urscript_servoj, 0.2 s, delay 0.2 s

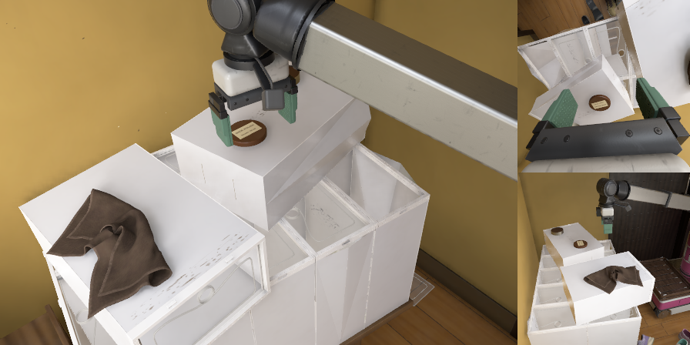R joints -21 107 281 301 0 -107 31, 946 380 1057, 0 0 -100, 17 99 0, 94. Camera 451 713 1461, 64 -42 -64, -61 -79 -8
servoj([-0.3601, 1.8608, 0.281, 0.301, 0.0055, -1.8638, 0.5325])
rq_move(0)

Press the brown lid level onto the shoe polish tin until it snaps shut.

servoj([-0.3092, 1.8159, 0.313, 0.332, 0.0032, -1.8193, 0.5455])
